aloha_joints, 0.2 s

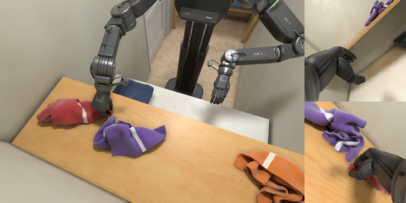R joints 86 21 -77 41 65 -59 22, 752 -213 424, 1 -1 -100, 100 0 1, 9, tips 13 25 105, 12 56 106, 5 36 62, -9 33 56, -18 33 50. L joints 44 62 -75 134 -13 -70 87, 492 192 347, 53 0 -85, -85 0 -53, 57, tips 13 -4 104, 17 -74 105, 3 -74 106, -11 -74 102, -23 -76 91. Torso joints 941. Base. Camera 912 85 1009, -40 -22 -89, -37 93 -6
[0.768, 1.086, -1.310, 2.337, -0.221, -1.216, 1.525, 0.71, 0.013, -0.004, 0.104, 0.017, -0.074, 0.105, 0.003, -0.074, 0.106, -0.011, -0.074, 0.102, -0.023, -0.076, 0.091, 1.496, 0.367, -1.350, 0.714, 1.139, -1.030, 0.389, 0.11, 0.013, 0.025, 0.105, 0.012, 0.056, 0.106, 0.005, 0.036, 0.062, -0.009, 0.033, 0.056, -0.018, 0.033, 0.050, 0.941, 0.000, 0.000, 0.000]

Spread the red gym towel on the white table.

[0.769, 1.085, -1.310, 2.336, -0.220, -1.216, 1.524, 0.70, 0.013, -0.004, 0.104, 0.017, -0.074, 0.105, 0.003, -0.074, 0.106, -0.011, -0.075, 0.102, -0.023, -0.076, 0.092, 1.495, 0.364, -1.350, 0.708, 1.141, -1.032, 0.385, 0.02, 0.013, 0.030, 0.105, 0.013, 0.050, 0.106, 0.005, 0.036, 0.062, -0.009, 0.034, 0.056, -0.017, 0.033, 0.050, 0.941, 0.000, 0.000, 0.000]
